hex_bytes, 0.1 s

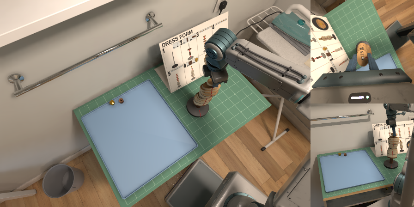R 243 601 352, 24 97 4, 16 0 -99, 31. Camera 893, 1 92 38, 100 -1 0

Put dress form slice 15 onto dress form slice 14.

7EF7FE844800800800CF9
